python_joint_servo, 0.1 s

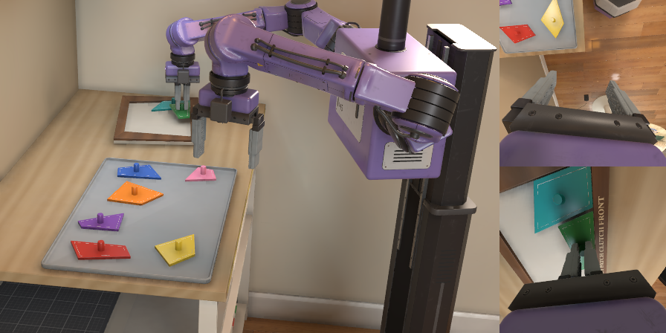R joints 120 85 51 90 -58 -97 -54, 452 -537 850, 0 0 -100, -100 4 0, 12. L joints 151 61 47 99 75 123 -133, 465 348 1092, 0 0 -100, -87 50 0, 94. Torso joints 688. Camera 681 1650 1685, -18 -89 -42, -98 17 5
right.servo_j([2.087, 1.486, 0.895, 1.579, -1.015, -1.690, -0.941])
right.gripper.move(0.012)
left.servo_j([2.633, 1.060, 0.821, 1.727, 1.310, 2.141, -2.315])
left.gripper.move(0.094)
torso.move(0.688)

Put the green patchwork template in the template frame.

right.servo_j([2.083, 1.488, 0.891, 1.579, -1.025, -1.676, -0.951])
right.gripper.move(0.008)
